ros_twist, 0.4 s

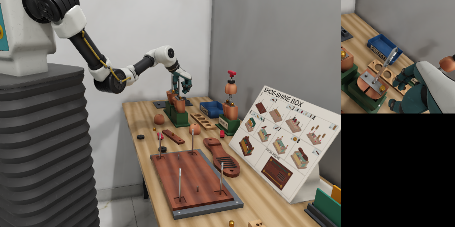R 602 -275 189, 6 12 -99, 85 -53 -1, 25, tips 15 27 125, 23 67 126, 6 67 126, -10 40 66, -21 39 60. Base. Camera -566 -940 536, 80 50 -33, 53 -85 -1

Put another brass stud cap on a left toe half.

twist: {linear: {x: -0.177, y: -0.058, z: -0.043}, angular: {x: -0.08, y: 0.14, z: -0.87}}
gripper: {position: 0.026}
thumb: {thumb_x: 0.000, thumb_y: 0.000, thumb_z: 0.000}
index: {index_x: 0.000, index_y: 0.000, index_z: 0.000}
middle: {middle_x: 0.000, middle_y: 0.000, middle_z: 0.000}
ring: {ring_x: 0.000, ring_y: 0.000, ring_z: 0.000}
little: {little_x: 0.000, little_y: 0.000, little_z: 0.000}
cmd_vel: {linear: {x: 0.000, y: 0.000}, angular: {z: 0.000}}
